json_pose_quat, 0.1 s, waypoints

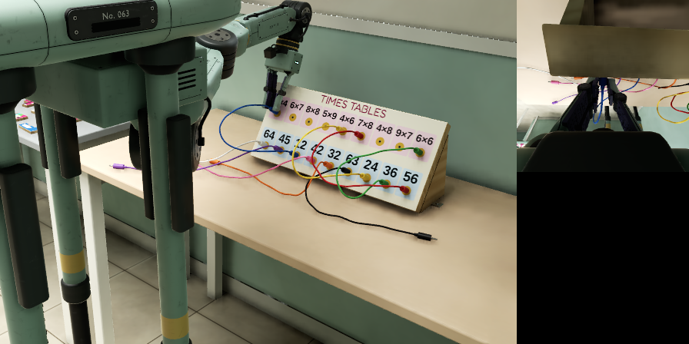R 802 214 164, -35 -2 -94, 4 -100 0, 14. Base. Camera -420 -721 636, 71 57 -40, 63 -77 3
{"arm": {"position": [0.802, 0.214, 0.164], "rotation": [0.005, 0.984, 0.017, -0.177], "gripper": 0.014}, "base": [0.000, 0.000, 0.000]}

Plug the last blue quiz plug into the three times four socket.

{"arm": {"position": [0.811, 0.214, 0.157], "rotation": [0.003, 0.985, 0.017, -0.169], "gripper": 0.000}}
